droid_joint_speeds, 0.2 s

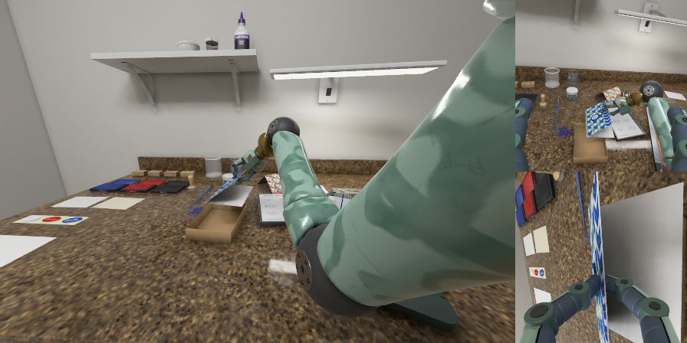R joints 25 10 29 102 30 -92 127, 461 -304 123, 70 22 -68, -55 -44 -71, 0, tips 0 -4 95, 0 2 96. L joints 45 29 -28 143 -128 60 -64, 336 -18 364, 51 -85 -7, -85 -52 8, 83, tips 0 50 96, 0 -49 97. Torso joints 480. Camera 102 -62 257, 72 -64 -26, -66 -75 0

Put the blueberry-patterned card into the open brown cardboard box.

[-0.12, -0.29, -0.22, -0.03, -0.22, 0.31, 0.02, 0.99, 0.000, 0.000, 0.000, 0.000, 0.000, 0.000, 0.00, 0.00, 0.00, 0.00, 0.00, 0.00, 0.00, 0.00, 0.000, 0.000, 0.000, 0.000, 0.000, 0.000, 0.000]
